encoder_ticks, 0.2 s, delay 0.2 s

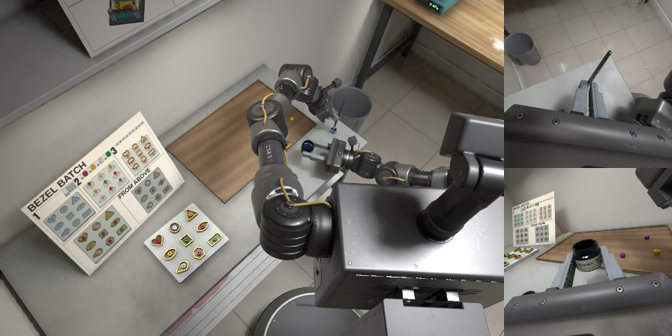R joints 47 10 -98 64 20 23 -124, 540 139 88, 26 97 0, 97 -26 0, 42. L joints 69 10 -71 41 -60 9 33, 676 40 100, 11 -63 -77, -98 -17 0, 5. Torso joints 860. Base. Camera -265 350 1267, 52 -2 -86, 4 -100 4
2583,2157,933,2775,2274,2312,641,42,2828,2160,1235,2511,1363,2149,2419,5,860,0,0,2048

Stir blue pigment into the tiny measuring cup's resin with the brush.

2583,2154,932,2775,2273,2308,640,33,2841,2139,1220,2452,1363,2182,2395,0,861,0,0,2048
